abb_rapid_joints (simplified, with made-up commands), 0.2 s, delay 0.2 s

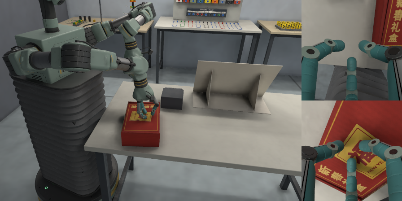R joints 106 10 -116 93 -103 72 36, 525 12 873, 16 7 -98, -90 -40 -18, 30, tips 0 -23 147, 20 11 146, -20 11 146. L joints 118 42 -104 134 -112 100 23, 381 182 972, 16 6 -98, 80 -59 9, 28, tips 0 22 147, 19 -11 146, -19 -11 147. Torso joints 294. Base. Camera 929 -795 1469, -37 78 -50, 90 44 1
T_ROB_R: MoveAbsJ [106.4,9.6,-116.0,92.8,-102.8,71.6,36.3], v10, fine, tool0;
T_ROB_R: g_MoveTo 29.5;
T_ROB_R: Set_thumb [0.0,-23.1,146.6];
T_ROB_R: Set_index [19.9,10.6,146.2];
T_ROB_R: Set_middle [-19.7,11.0,146.1];
T_ROB_L: MoveAbsJ [117.7,41.9,-104.2,134.1,-112.3,100.1,22.6], v10, fine, tool0;
T_ROB_L: g_MoveTo 27.9;
T_ROB_L: Set_thumb [0.0,21.7,146.8];
T_ROB_L: Set_index [19.0,-10.7,146.2];
T_ROB_L: Set_middle [-19.3,-11.2,147.1];
Set_torso [294.0];
Set_base [0.0,0.0,0.0];

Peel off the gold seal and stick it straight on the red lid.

T_ROB_R: MoveAbsJ [108.2,10.7,-115.3,95.8,-102.5,72.4,37.5], v60, fine, tool0;
T_ROB_R: g_MoveTo 30.0;
T_ROB_R: Set_thumb [0.0,-23.5,146.2];
T_ROB_R: Set_index [19.8,11.0,147.0];
T_ROB_R: Set_middle [-19.9,11.7,146.4];
T_ROB_L: MoveAbsJ [117.9,41.7,-104.2,134.2,-112.1,100.3,22.5], v10, fine, tool0;
T_ROB_L: g_MoveTo 28.4;
T_ROB_L: Set_thumb [0.0,22.0,147.1];
T_ROB_L: Set_index [18.5,-10.0,146.3];
T_ROB_L: Set_middle [-19.2,-11.2,147.1];
Set_base [0.2,0.1,0.0];
